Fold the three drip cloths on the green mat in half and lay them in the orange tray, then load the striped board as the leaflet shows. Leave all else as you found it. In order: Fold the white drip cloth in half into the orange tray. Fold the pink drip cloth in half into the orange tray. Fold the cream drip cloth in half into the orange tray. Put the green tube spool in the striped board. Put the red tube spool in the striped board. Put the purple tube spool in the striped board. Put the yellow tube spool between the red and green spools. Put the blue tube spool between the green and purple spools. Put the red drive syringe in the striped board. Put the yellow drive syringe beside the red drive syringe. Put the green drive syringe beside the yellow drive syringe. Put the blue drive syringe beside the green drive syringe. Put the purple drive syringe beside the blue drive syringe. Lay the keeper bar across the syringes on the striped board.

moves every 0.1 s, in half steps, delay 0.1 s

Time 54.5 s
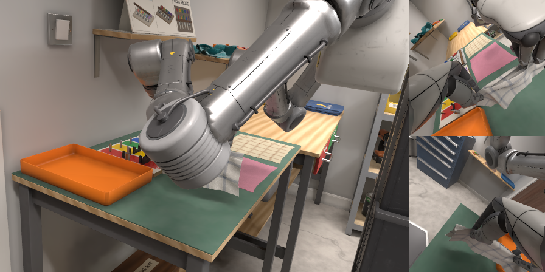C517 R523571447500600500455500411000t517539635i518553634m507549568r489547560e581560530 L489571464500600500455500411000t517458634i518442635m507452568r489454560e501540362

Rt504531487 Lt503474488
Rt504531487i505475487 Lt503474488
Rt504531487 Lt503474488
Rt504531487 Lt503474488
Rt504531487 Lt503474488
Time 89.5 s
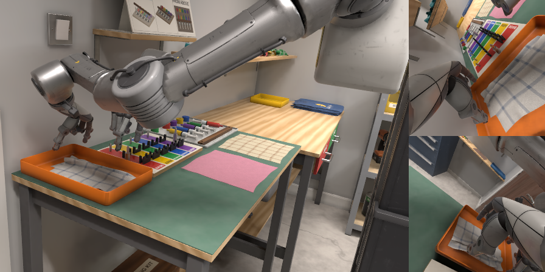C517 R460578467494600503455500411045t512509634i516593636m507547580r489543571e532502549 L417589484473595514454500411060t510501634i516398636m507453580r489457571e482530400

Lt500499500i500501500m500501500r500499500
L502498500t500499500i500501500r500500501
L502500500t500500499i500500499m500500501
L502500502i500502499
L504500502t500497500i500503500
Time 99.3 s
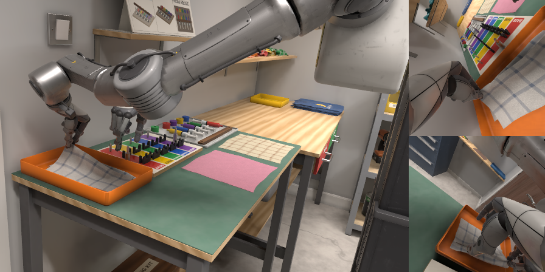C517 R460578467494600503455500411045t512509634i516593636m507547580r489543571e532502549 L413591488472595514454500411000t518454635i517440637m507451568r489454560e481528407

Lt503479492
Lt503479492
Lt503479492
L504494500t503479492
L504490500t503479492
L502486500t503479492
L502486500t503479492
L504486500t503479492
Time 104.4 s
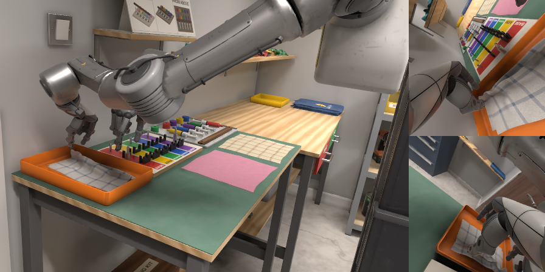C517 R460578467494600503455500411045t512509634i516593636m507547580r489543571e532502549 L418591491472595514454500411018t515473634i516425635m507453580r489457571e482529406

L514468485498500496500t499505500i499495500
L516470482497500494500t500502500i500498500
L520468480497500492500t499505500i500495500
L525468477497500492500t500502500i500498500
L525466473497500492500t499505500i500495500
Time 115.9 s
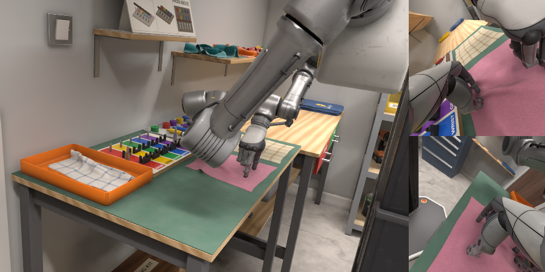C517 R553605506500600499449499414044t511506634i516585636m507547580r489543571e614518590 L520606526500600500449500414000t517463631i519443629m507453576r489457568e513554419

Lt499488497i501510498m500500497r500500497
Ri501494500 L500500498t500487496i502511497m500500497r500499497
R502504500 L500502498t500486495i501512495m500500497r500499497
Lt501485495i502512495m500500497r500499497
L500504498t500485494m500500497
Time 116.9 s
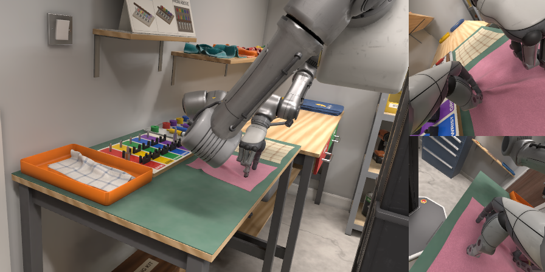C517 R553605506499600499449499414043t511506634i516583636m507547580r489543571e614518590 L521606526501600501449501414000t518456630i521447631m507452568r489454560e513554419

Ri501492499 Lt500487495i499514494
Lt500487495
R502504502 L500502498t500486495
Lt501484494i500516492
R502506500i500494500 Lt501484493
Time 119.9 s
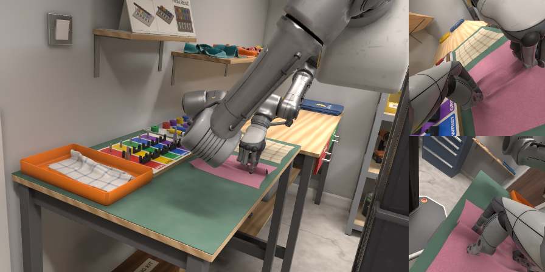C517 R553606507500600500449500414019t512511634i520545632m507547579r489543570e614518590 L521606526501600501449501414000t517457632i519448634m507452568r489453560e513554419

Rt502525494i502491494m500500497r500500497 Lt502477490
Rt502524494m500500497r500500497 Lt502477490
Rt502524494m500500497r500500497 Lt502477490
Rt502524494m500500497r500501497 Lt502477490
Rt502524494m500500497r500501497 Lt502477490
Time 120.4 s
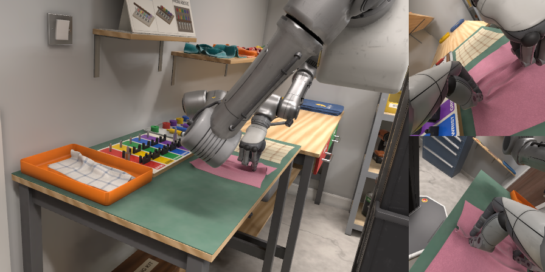C517 R553606507500600500449500414001t514525633i522536627m507547573r489544565e614518590 L521606526501600501449501414000t517457632i519448634m507452568r489453560e513554419

Rt502524493m500500497r500501497 Lt502477490
Rt502524493i502490493m500501497 Lt502477490
Rt502524493r500501498 Lt502477490
Rt502524493m500501498 Lt502477490
Rt502524493r500502499 Lt502479492i504520490m500500501r500501501
Rt502524493 Lt500489497i501508496m500501505r500502505
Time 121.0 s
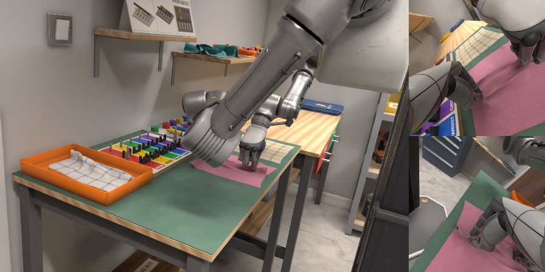C517 R553606507500600500449500414001t514525633i521536628m507548568r489546560e614518590 L521606526501600501449501414000t517457632i519448634m507452568r489453560e513554419

Rt502524493 L498500496t499501501i499494501m500501509r500501507
R500500496t502524493 L498498498500498500500t499505502i498489502m500501506r500502509
Rt502524493 L500496498t499506502i499489502r500502507
R500498498t502524493 L500494498t498508501i498488501m500500502
R500496498t502524493 L500492498t499507501
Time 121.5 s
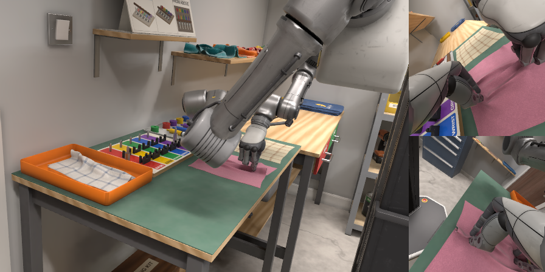C517 R553606506500600500449500414001t515525633i521536628m507548567r489547560e614518590 L521605526501600501449501414000t517461634i517437636m507453576r489457571e513554419

R500494496t502524493 L500488498t499508500i499495500m500500502
R500492496t502524493 L502486498t500502500i500500501m499500502
R500488496t502524493 L502484498t500503499i500498500m499500502
R500486498t502524493 L502484500t500501500m500500502
R500486498t502524493 L502484500t499505500i499495500
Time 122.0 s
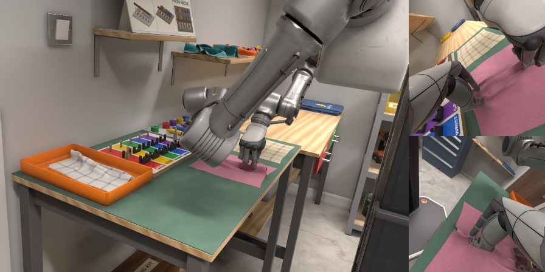C517 R553604506500600500449500414001t515526633i521536628m507548567r489547560e614518590 L521602526501600501450501414010t515468634i517431636m506453579r489457572e512554419

R500488496t502524493 L502486500t500501500i500498500
R500488496t502524493 L502488500t500503500i500496500
R500488496t502524493 L502488500i500498500
R500488498t502524493 L504490500t499505500i499495500
R500488498t502524493 L502490500t500502500i500498500
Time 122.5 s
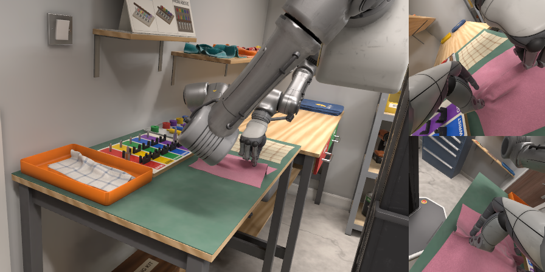C517 R553601506500600500449500414001t515526633i521537628m507548567r489547560e614516591 L521599527501600501450501414016t515472634i516427636m507453580r489457572e512553419

R500488496t502524493 L502490500t499504500i500496500
R502488496t502524493 L502490502t500501500i500499500
R502488496t502524493 L504492502t500504500i500496500
R500488498t502524493 L504494502t500502500i500498500
R500488498t502524493 L504494502t499505500i500495500
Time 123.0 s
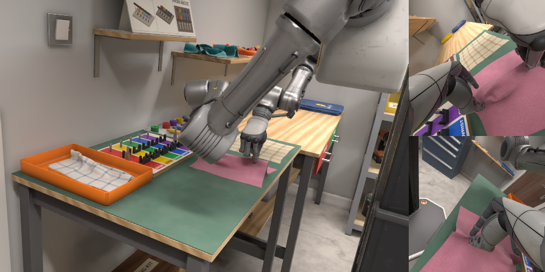C517 R553598506500600500449500414001t515526633i521537628m507548567r489547560e614515592 L522597528501600501450501414023t514476634i516422636m507453580r489457572e511553420

R500490498t502524493 Lt499507500i500493500
Rt502524493 Lt499509500i500491500
Rt502524493
Rt502524493
Rt502524493
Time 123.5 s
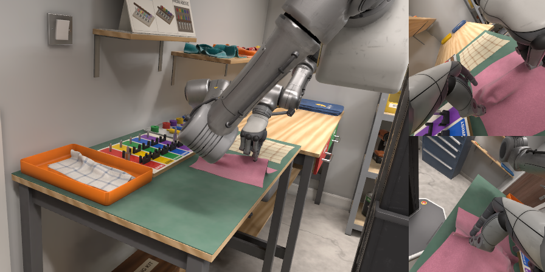C517 R553597506500600500449500414001t515526633i521537628m507548567r489547560e614514592 L522597528501600501449501414038t513486634i516412636m507453580r489457572e511553421

R502498496t502524493 L500496498t500499500i500501500
R500494496t502524493 L500494498
R500488496t502524493 L500492498t500500499i500500499
R500484498t502524493 L500490496t500501500
R500480498500498500500t502524493 L500488496t500503500i500498500
R500478496t502524493 L500488498
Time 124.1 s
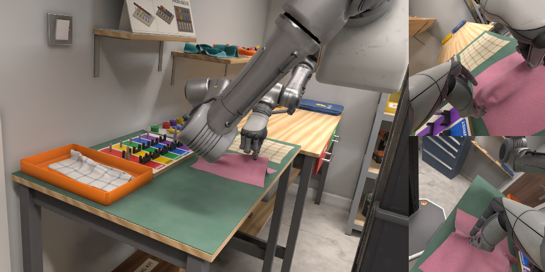C517 R553595506500600500449500414001t515526633i521537628m507548567r489547560e614513592 L522596528501600501449501414037t513486634i517412635m507453580r489457572e511552421

R498476496t502524493 L500486498t500503500i500497501
R500476496t502524493 L502486498i500498500
R500476496t502524493 L500486498t500503500i500497500
R500480496t502524493 L500488498
R498482498t502524493 L500490498t500502500i500498500
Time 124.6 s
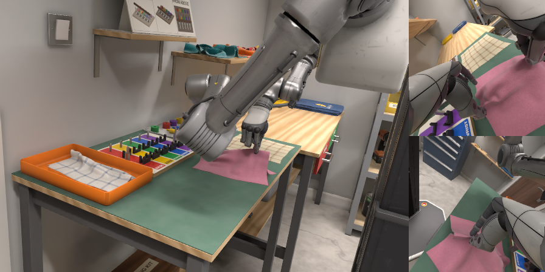C517 R553589506500600500450500414001t515526633i521537628m507548567r489547560e613510594 L522593528501600501449501414043t512490634i516409636m507453580r489457572e510552421

R498486498t502524493 L500492498
R500490498t502524493 L500492498
Rt502524493
Rt502524493
Rt502524493
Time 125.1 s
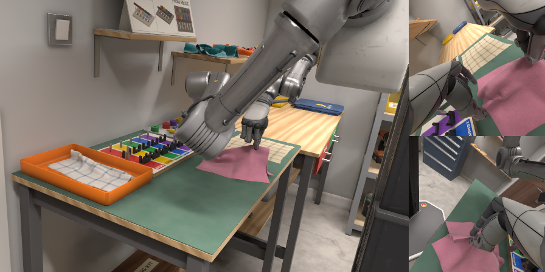C517 R552586506500600500450500414001t515526633i521537628m507548567r489547560e612508594 L521591528501600501449501414046t512491634i516407636m507453580r489457572e509551421

Rt502524493
Rt502524493 L502500496
Rt502524493 L507504493502500502500
Rt502524493 L513508491t500499500i500501500
Rt502524493 L517514490t500494500i500507500m500500499r500500499
Rt502524493 L517518488t500501500i500501500m499500500r500499500
Rt502524493 L515522488t500498500i500501500
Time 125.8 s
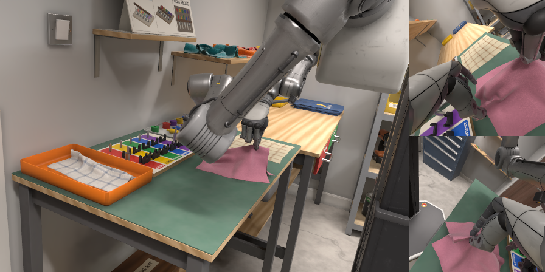C517 R552586505500600500450500414001t515526633i521537628m507548567r489547560e612508594 L523593527500600501449501414043t512490634i516409636m507453580r489457571e511553420

Rt502524493 L511522491t500497500i500504500
Rt502524493 L509526493t501487499i501515499m501500498r500500497
Rt502524493 L507526495t500501500i500501500m501500500r500501500
Rt502524493 L507524495t500501500i500501500
Rt502524493 L504520496t499505500i499492500
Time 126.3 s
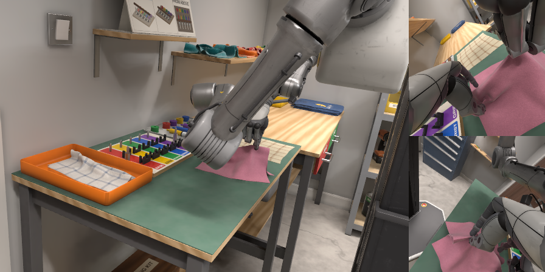C517 R552586506500600500450500414001t515526633i521537628m507548567r489547560e612508594 L526600526500600501450501414030t513482634i517419635m507453579r489456570e514555418

Rt502524493 L502516496
Rt502524493 L500510498
Rt502524493 L500506498
Rt502524493
Rt502524493
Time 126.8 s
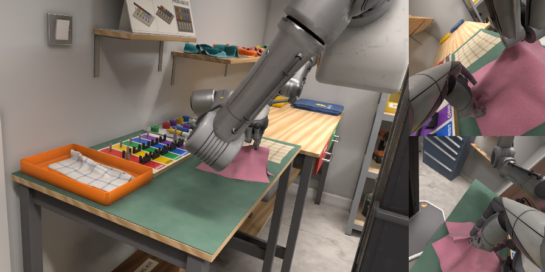C517 R552586506500600500450500414001t515526633i521537628m507548567r489547560e612508594 L526604526500600501449501414039t512487634i516411635m507453580r489457571e515555418

Rt502524493
Rt502524493 Lt500497500i500504500
Rt502524493 Lt501495500i500505500
Rt502524493 Li500505500
Rt502524493 Li500505500
Rt502524493 Li500505500
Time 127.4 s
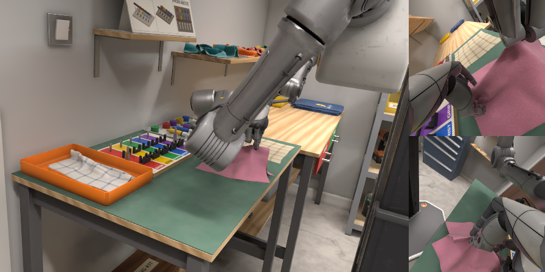C517 R552586506500600500450500414001t515526633i521537628m507548567r489547560e612508594 L526604526500600501449501414032t513483634i516416635m507453580r489457571e515556418

Rt502524493 Lt500499500i500505500
Rt502524493 Lt500498500i500505500
Rt502524493 Lt500497500i500505500
Rt502524493 Lt500496500i500505500
Rt502524493 Lt501496500i500505500
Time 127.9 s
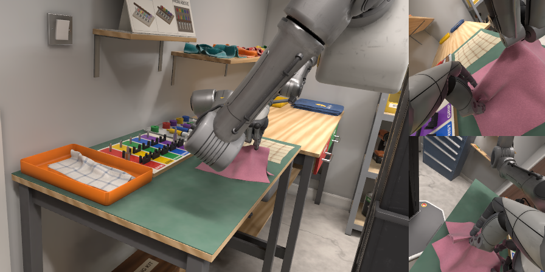C517 R552586506500600500450500414001t515526633i521537628m507548567r489547560e612508594 L526604526500600501449501414026t514480634i516424635m507453580r489457571e515556418

Rt502524493 Lt501496500i500505500
Rt502524493 Lt501496500i500505500
Rt502524493 Lt500496500i500505500
Rt502524493 Lt500496500i500505500
Rt502524493 Lt501496500i501505500
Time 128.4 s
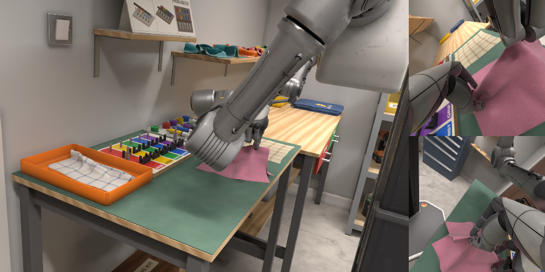C517 R552586506500600500450500414001t515526633i521537628m507548567r489547560e612508594 L526604526500600501449501414016t515474634i516431636m507453580r489457571e515556418

Rt502524493 Lt501496500i501505500
Rt502524493 Lt501496500i501505500
Rt502524493 Lt500496500i500505500
Rt502524493 Lt500496500i500505500
Rt502524493 Lt500496500i500505500
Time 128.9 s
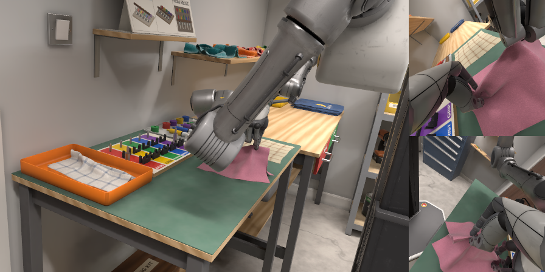C517 R552586506500600500450500414001t515526633i521537628m507548567r489547560e612508594 L526604526500600501449501414007t515468634i517439636m507453580r489457571e515556418

Rt502524493 Lt501496501i501506500
Rt502524493 Lt501496500i501506499
Rt502524493 Lt501495500i501506499
Rt502524493 Lt501494500
Rt502524493
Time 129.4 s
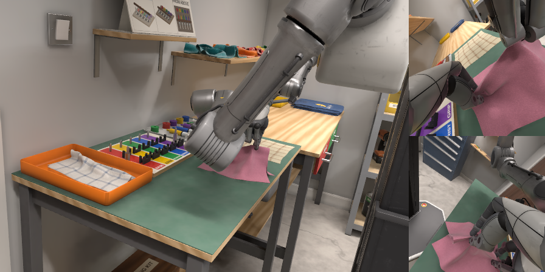C517 R552586506500600500450500414001t515526633i521537628m507548567r489547560e612508594 L526604526500600501449501414000t516463635i518445635m507453580r489457571e515556418

Rt502524493 Lt501493499i500503499
Rt502524493 Lt501491497i501508497
Rt502524493 Lt502481493i503518492m500500498r500499498
Rt502524493 Lt504471488i506528486m500500496r500500497
Rt502524493 Lt504467487i506530484r500500497
Rt502524493 Lt504468487m500500497r500500497
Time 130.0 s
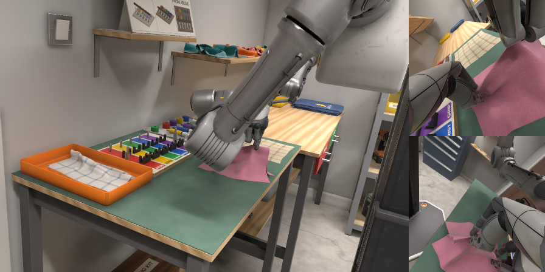C517 R552586506500600500450500414001t515526633i521537628m507548567r489547560e612508594 L526604526500600501449501414000t516462635i519446635m507453577r489457569e515556418

Rt502524493 Lt504468487m500500497r500500497
Rt502524493 Lt504468487m500500497r500500497
Rt502524493 Lt504468487m500500497r500500497
Rt502524493 Lt504468487m500500497r500499497
Rt502524493 Lt504468487m500500497r500499497
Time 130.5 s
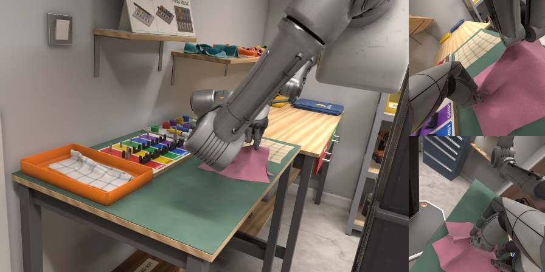C517 R552586506500600500450500414001t515526633i521537628m507548567r489547560e612508594 L526604526500600501449501414000t516462635i518446635m507453572r489457564e515556418

Rt502524493 Lt504468487m500500497r500499497
Rt502524493 L500496498t504468487m500499497r500499498
Rt502524493 L500490498t504469487
Rt502524493 L498486498t504469487r500498499
R502498496t502524493 L496482500t504469487
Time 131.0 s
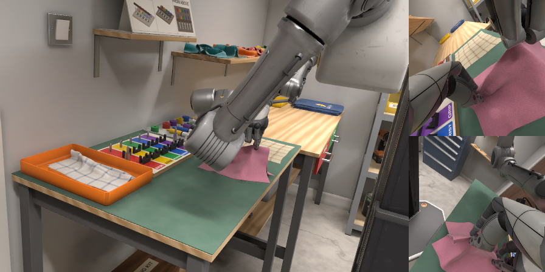C517 R552586506500600500450500414001t515526633i521537628m507548567r489547560e612508594 L526603526500600501449501414000t516462635i518446635m507452568r489455561e515555418

R502496496t502524493 L496478500t504468487
R500496496t502524493 L496474500t504468487
R500494496t502524493 L496472500t504469487
R500494496t502524493 L494470499t504469487
R500492496t502524493 L494466499498502498500t504469487
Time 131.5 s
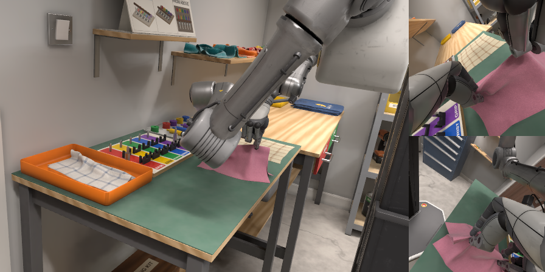C517 R553586505500600500450500414001t515526633i521537628m507548567r489547560e612508594 L525597526500600501449501414000t516462635i518446635m507452568r489453560e513554418

R500492496t502524493 L494464499t504469487
R500490496502500500500t502524493 L494464499t504469487
R498486496502498500500t502524493 L494462497500496500500t504469487
R499482494500496500500t502524493 L496460496500494500500t504469487e474482501
R499480494500494500500t502524493 L494460495500494500500t504469487e466476502
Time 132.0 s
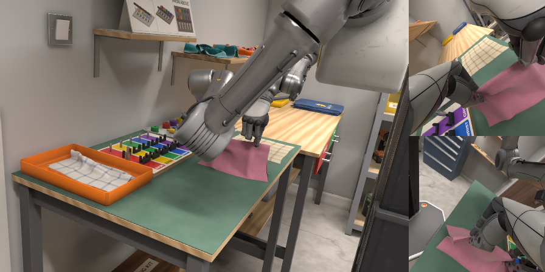C517 R552583505500600500450500413001t515526633i521537628m507548567r489547560e611507595 L523588526501600501450501413000t516462635i518446635m507452568r489453560e509552419

R497476492500494500500t502524493e469470509 L494460495498494502500t504469487
R495474491500494500500t502524493e453456511 L494460495498494500500t504469487
R493474489t502524493e441448510 L495462491500496500500t504469487
R492476485500498498500t502524493e433444509 L493466487t504469487
R492478481t502524493e429448502 L492470481t504469487
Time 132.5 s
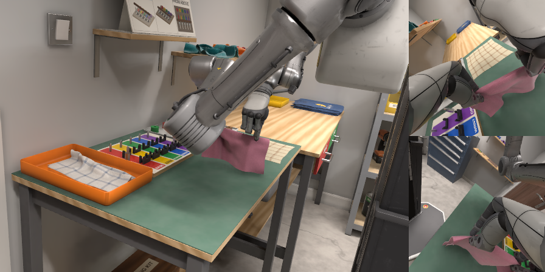C517 R551578503500600500454500411001t515526633i521537628m507548567r489547560e603499597 L522579525500600500454500411000t516462635i518446635m507452568r489453560e504548419

R490478479t502524493e432452499 L488472479t504469487
R488478477t502524493e436462493 L489474475t504469487
R489480473t502524493e439468491 L487478472t504469487
R489482473t502524493e443472490 L489480475t504469487
R489484475t502524493e449474490 L488484477t504469487
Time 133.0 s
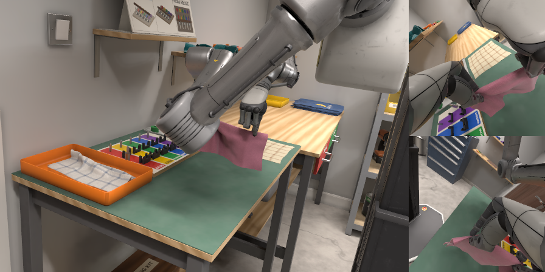C517 R548573498500600500454500411001t515526633i521537628m507548567r489547560e587489596 L519572520500600500454500411000t516462635i518446635m507452568r489453560e500546416

R490486479t502524493e457482487 L490486479t504469487
R492488481t502524493e465484490 L492490481t504469487
R496490485t502524493 L496492485t504469487
Rt502524493 Lt504469487
Rt502524493 Lt504469487
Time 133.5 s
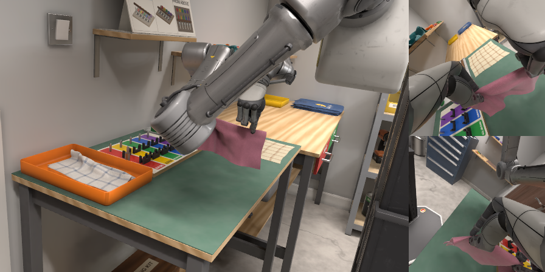C517 R546570494500600500454500411001t515526633i521537628m507548567r489547560e577485594 L516570516500600500454500411000t516462635i518446635m507452568r489453560e498545412

Rt502524493 Lt504469487
Rt502524493 Lt504469487
Rt502524493 Lt504469487
Rt502524493 Lt504469487
Rt502524493 Lt504469487
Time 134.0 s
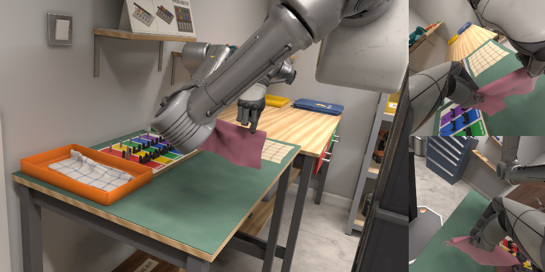C517 R546570494500600500454500411001t515526633i521537628m507548567r489547560e577485594 L516570516500600500454500411000t516462635i518446635m507452568r489453560e498545412

Rt502524493 Lt504469487
Rt502524493 Lt504469487
Rt502524493 Lt504469487
Rt502524493 Lt504469487
Rt502524493 Lt504469487
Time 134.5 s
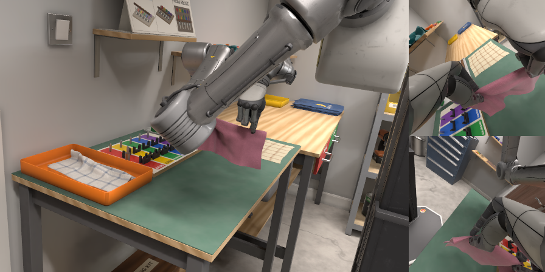C517 R546570494500600500454500411001t515526633i521537628m507548567r489547560e577485594 L516570516500600500454500411000t516462635i518446635m507452568r489453560e498545412

Rt502524493 Lt504469487
Rt502524493 Lt504469487
Rt502524493 Lt504469487
Rt502524493 Lt504469487
Rt502524493 Lt504469487
Rt502524493 Lt504469487
Rt502524493e490490497 Lt504469487
Rt502524493e471468493 Lt504469487
Rt502524493e451450485 Lt504469487
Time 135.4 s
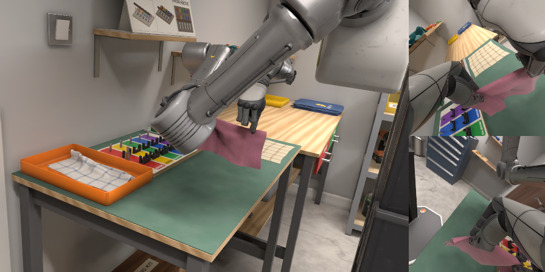C517 R546570494500600500454500411001t515526633i521537628m507548567r489547560e577485594 L516570516500600500454500411000t516462635i518446635m507452568r489453560e498545412

R498500498t502524493e444440482 Lt504469487
Rt502524493e444446476 Lt504469487
Rt502524493e443446472 Lt504469487
R502498496t502524493e443446470 Lt504469487
Rt502524493e447452466 L500498496t504469487
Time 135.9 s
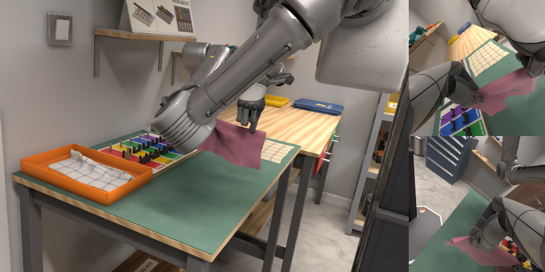C517 R545570494500600500454500411000t515526633i521537628m507548567r489547560e564472589 L516570516500600500454500411000t516462635i518446635m507452568r489453560e498545412

R497498488t502524493 L495496487t504469487
R490498477t502524493 L490496477t504469487
R486496466t502524493e459494471 L488496466t504469487
R482494460t502524493 L482494460t504469487
R477496453t502524493 L477494453t504469487
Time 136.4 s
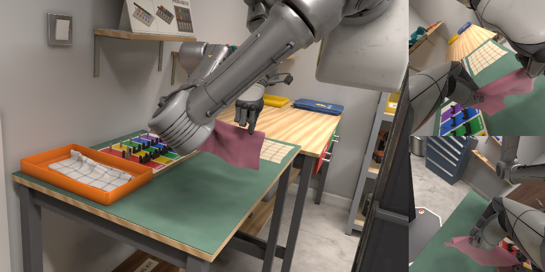C517 R543570489500600500454500411000t515526633i521537628m507548567r489547560e553467582 L514569511500600500454500411000t516462635i518446635m507452568r489453560e497545408

R473494449t502524493 L473494449t504469487
R470494444t502524493 L470494444t504469487
R468494440t502524493 L468494440t504469487
R465494436500498502500t502524493 L465494438t504469487
R463492434t502524493e449492436 L461494435498498500500t504469487
